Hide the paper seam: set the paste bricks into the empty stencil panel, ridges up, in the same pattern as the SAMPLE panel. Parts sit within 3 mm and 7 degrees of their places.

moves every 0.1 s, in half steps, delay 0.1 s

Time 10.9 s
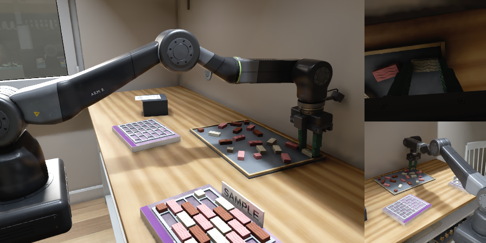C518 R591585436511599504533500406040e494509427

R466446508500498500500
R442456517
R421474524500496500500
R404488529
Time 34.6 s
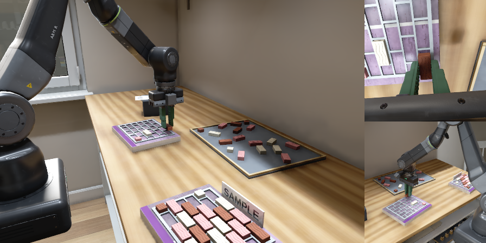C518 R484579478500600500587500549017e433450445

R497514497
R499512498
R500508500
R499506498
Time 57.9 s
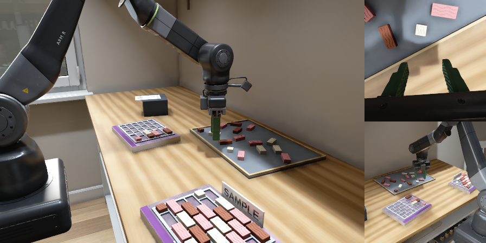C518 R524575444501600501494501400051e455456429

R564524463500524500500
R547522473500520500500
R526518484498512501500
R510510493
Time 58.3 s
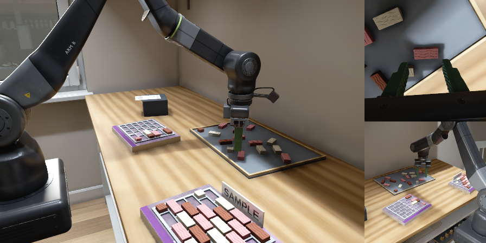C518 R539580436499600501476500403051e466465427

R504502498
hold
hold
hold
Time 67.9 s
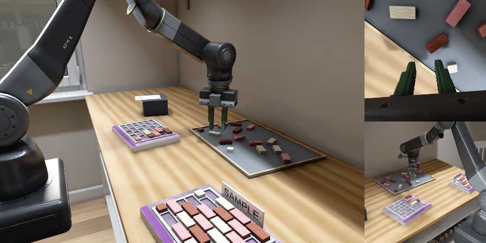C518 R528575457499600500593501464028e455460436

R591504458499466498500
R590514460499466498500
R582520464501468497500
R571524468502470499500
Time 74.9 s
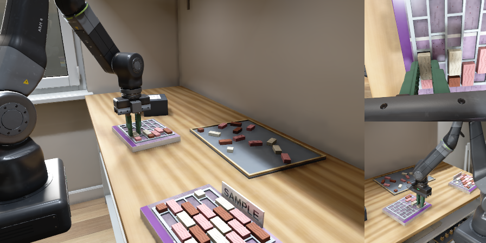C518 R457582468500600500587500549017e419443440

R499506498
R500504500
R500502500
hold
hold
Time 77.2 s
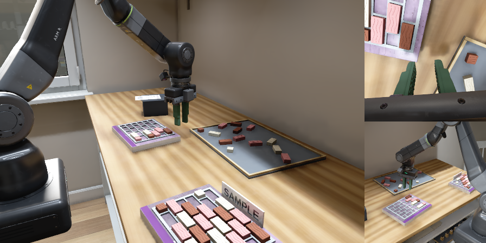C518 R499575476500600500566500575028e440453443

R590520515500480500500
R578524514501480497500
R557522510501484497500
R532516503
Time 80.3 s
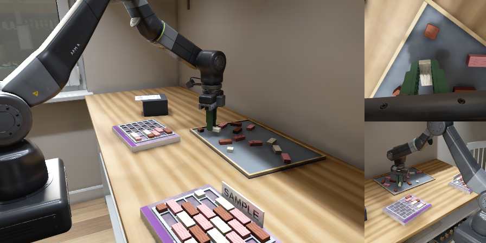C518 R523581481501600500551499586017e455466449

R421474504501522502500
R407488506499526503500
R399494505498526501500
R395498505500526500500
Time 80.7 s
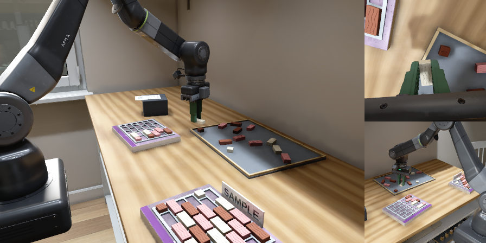C518 R507574482500600500564500577017e444457447

R393500506501526502500
R396504507501526502500
R399510505500526500500
R410512505500524500500
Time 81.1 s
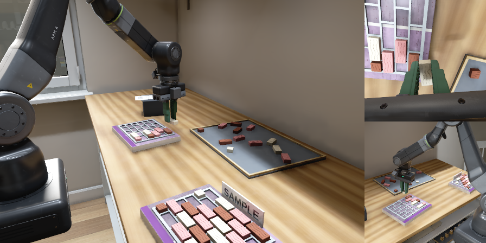C518 R484575483500600500578500563017e431450446

R425514504501522502500
R452510501501514502500
R476508500500508500500
R490504498
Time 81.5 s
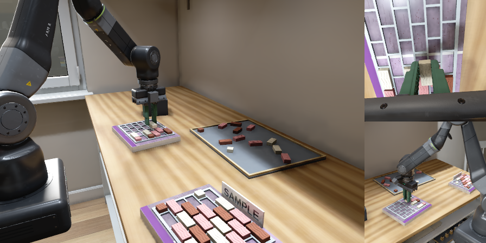C518 R468578484500600500586500550017e424448446

hold
hold
hold
R500506500
R500512500
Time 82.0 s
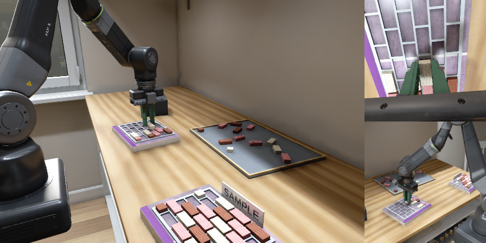C518 R467579484500600500587500549017e423448447

R499514498
R498510496
R499508498
R499506498
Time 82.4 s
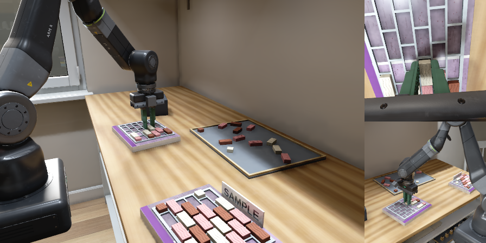C518 R467581484500600500587500549017e424449448

R499506498
R499504498
hold
hold
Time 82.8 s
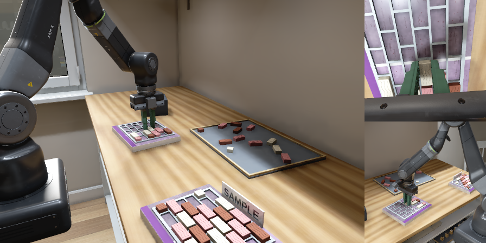C518 R467583484501600500587500549017e425450449

R499500498501500502511
hold
hold
hold
hold
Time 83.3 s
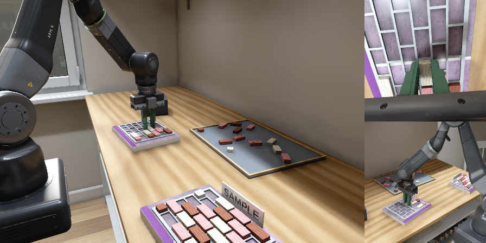C518 R467583484500600500587500549025e425450449

hold
R499494498
R499484498
R508474494
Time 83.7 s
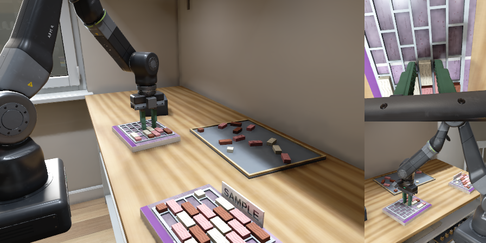C518 R467582484500600500587500549028e425450449

R523468488500504500500
R542470477500510500500
R563478465500514500500
R582488457500516500500
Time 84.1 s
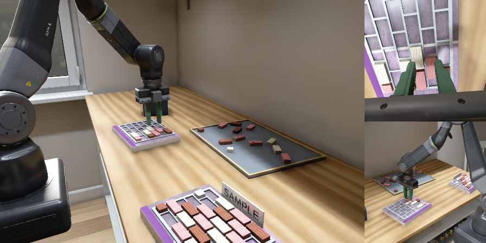C518 R474576481500600500590500545028e425448445

R591496453500516500500
R594498450499516498500
R594496450499516498500
R594498450499516498500
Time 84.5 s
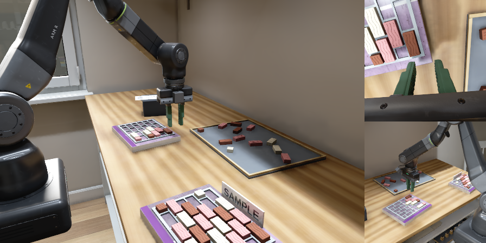C518 R494575471500600500594500533028e436450441

R594498450500518500500
R595498452500518500500
R595498452499516498500
R594498450499516498500
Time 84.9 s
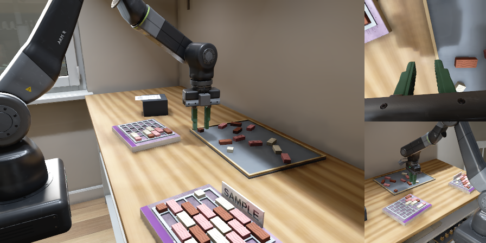C518 R515575461499600500598501521028e448455438

R594496450499516498500
R595496452499516498500
R593498453500516500500
R593500453502516499500
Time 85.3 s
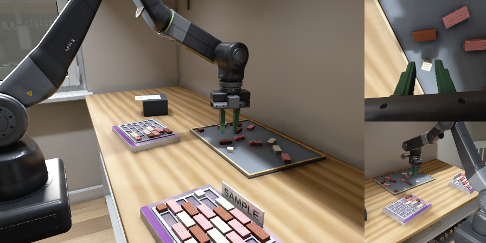C518 R536575450499600500600501509028e460462434

R595500452501516497500
R593506453499518498500
R591514453499518498500
R584520457500516500500
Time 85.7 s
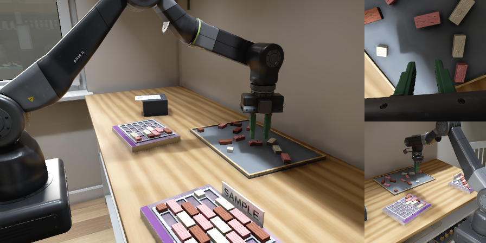C518 R557576440499600500600501496028e473473429

R573524461500514500500
R553524472499510498500
R529516483499506498500
R511508495
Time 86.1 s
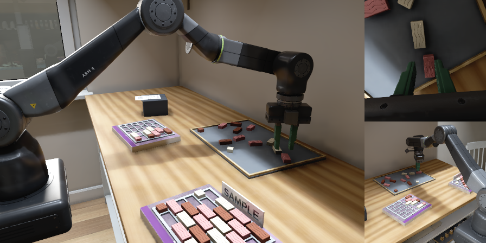C518 R571581432499600500599501487028e484488426

R502502499
hold
hold
hold
R498498501500502500500
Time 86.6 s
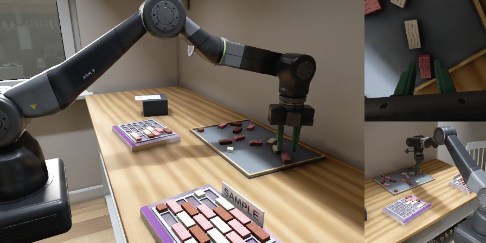C518 R572582432500600500599500486028e486490426

R498500501
R497506499
R496514500
R496516502
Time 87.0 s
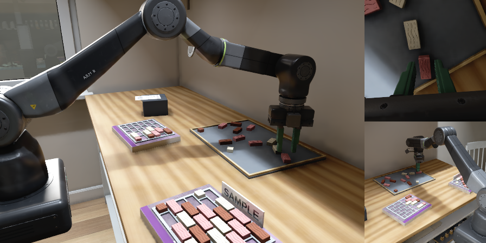C518 R572583432499600500599501485028e486490426

R498516501
R500512500
R498510501
hold
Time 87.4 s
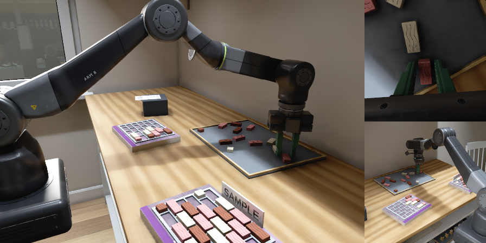C518 R572586432499600500599501485028e487492426

hold
R497498499500500500472
hold
hold
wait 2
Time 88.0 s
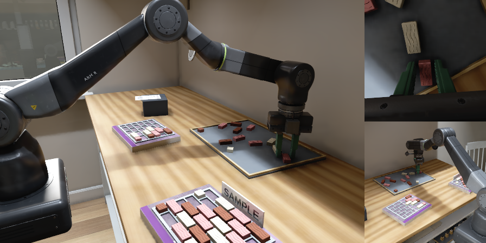C518 R572587432499600500599501485028e487492426

hold
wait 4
R498496501
R496496502
hold
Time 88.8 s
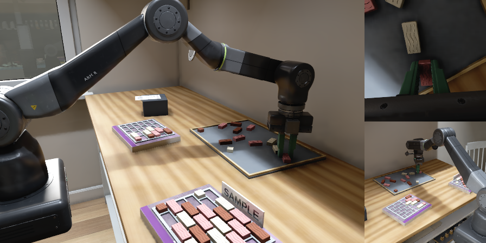C518 R572587432499600500599501485017e487492426

hold
hold
R498482501
R496466502
R487450506499496498500
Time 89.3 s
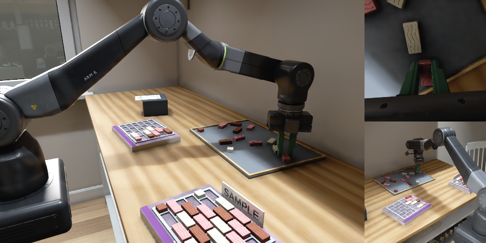C518 R572586432499600500599501485017e486491426

R473446514499494498500
R451456528500490500500
R433476541501486502500
R421490548500484500500
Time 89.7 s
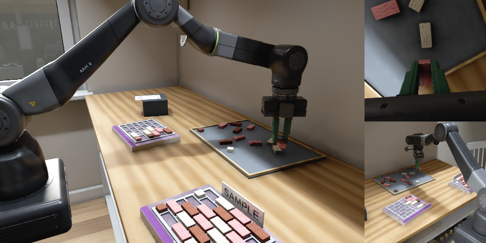C518 R566576435500600500599500490017e480482427

R416494552500484500500
R412496552500484500500
R412498552501482502500
R412498552501482502500
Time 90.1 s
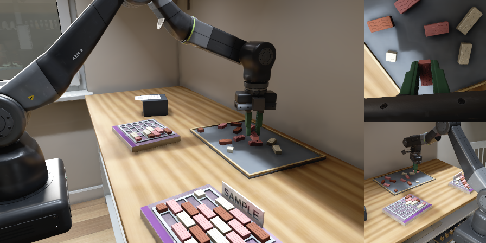C518 R548574446500600500600500502017e469470432

R412498552500484500500
R410496553500484500500
R410496553500484500500
R412498552501484502500
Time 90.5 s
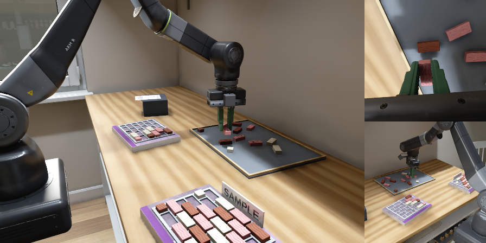C518 R529574458500600500599500515017e457461437

R414498553501482502500
R413498551500482500500
R412498552500484500500
R412498552501484502500
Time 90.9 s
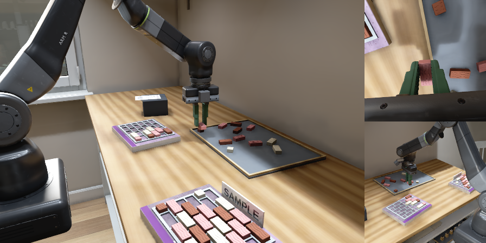C518 R510574470500600500596500528017e446455441

R412500552501484502500
R413506551500484500500
R417510550500484500500
R425512544501484502500
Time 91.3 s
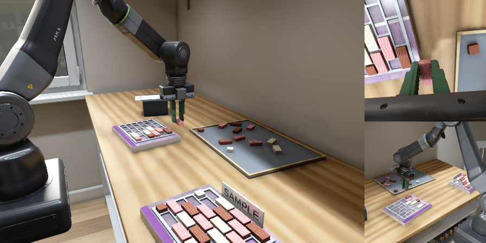C518 R491575481500600499592500539017e435452446

R438512534503486501500
R461510521502490499500
R481508511
R493504503
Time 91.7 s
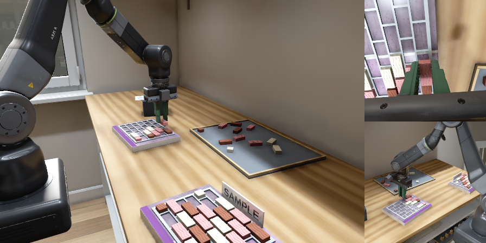C518 R478577489500600500588500548017e429451449

R497500499
hold
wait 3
R500498496
hold
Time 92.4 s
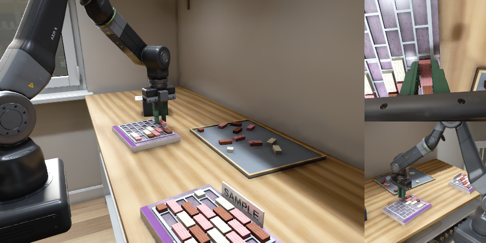C518 R477578490500600500587500549017e429451450

hold
R499500498
hold
hold
R499506498
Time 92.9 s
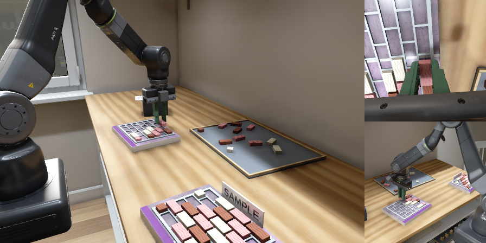C518 R478578490500600500587500549017e429451450

R499512498
R499514498
R499510498
R499508498
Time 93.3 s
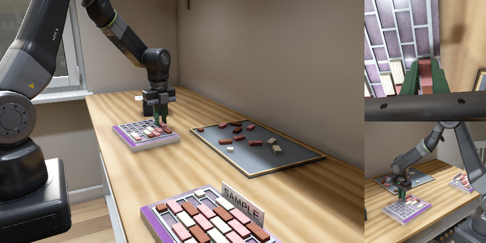C518 R478581490500600500587500549017e430453451

R499506498
R499504498
R498504496
hold
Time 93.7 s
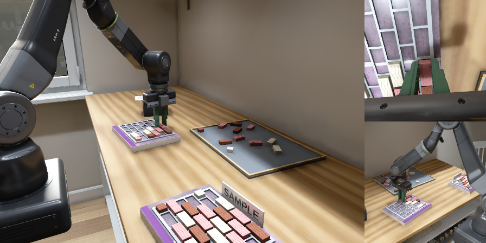C518 R478582490500600500587500549017e430453452

R499502498
hold
hold
R499498498500498500511
hold
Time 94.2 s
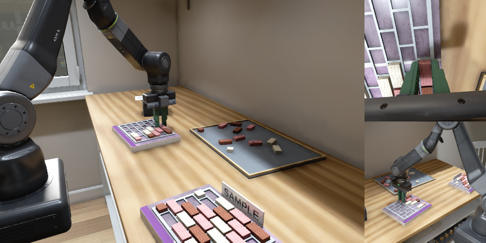C518 R478583490500600500587500549017e431454452

R499498498500500500500
hold
hold
R499490498
